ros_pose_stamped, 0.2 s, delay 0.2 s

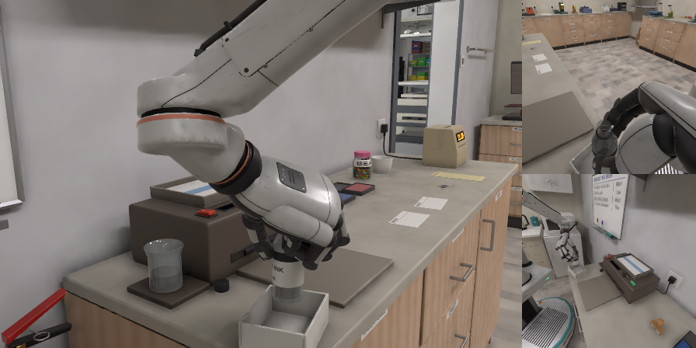R 353 250 146, 55 -2 -84, -5 -100 0, 37, tips 21 36 176, 34 95 178, 8 94 178, -14 61 80, -31 60 73. Camera -271 380 394, 97 -14 -21, -15 -99 -2
pose: {position: {x: 0.3530, y: 0.2503, z: 0.1464}, orientation: {x: 0.958, y: -0.024, z: 0.285, w: 0.006}}
gripper: {position: 0.0374}
thumb: {thumb_x: 0.0212, thumb_y: 0.0358, thumb_z: 0.1764}
index: {index_x: 0.0341, index_y: 0.0947, index_z: 0.1778}
middle: {middle_x: 0.0084, middle_y: 0.0941, middle_z: 0.1777}
ring: {ring_x: -0.0140, ring_y: 0.0607, ring_z: 0.0796}
little: {little_x: -0.0312, little_y: 0.0599, little_z: 0.0725}

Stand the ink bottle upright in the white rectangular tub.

pose: {position: {x: 0.3530, y: 0.2512, z: 0.1358}, orientation: {x: 0.958, y: -0.024, z: 0.285, w: 0.006}}
gripper: {position: 0.0225}
thumb: {thumb_x: 0.0234, thumb_y: 0.0552, thumb_z: 0.1718}
index: {index_x: 0.0327, index_y: 0.0845, index_z: 0.1753}
middle: {middle_x: 0.0080, middle_y: 0.0838, middle_z: 0.1742}
ring: {ring_x: -0.0142, ring_y: 0.0610, ring_z: 0.0795}
little: {little_x: -0.0307, little_y: 0.0599, little_z: 0.0724}
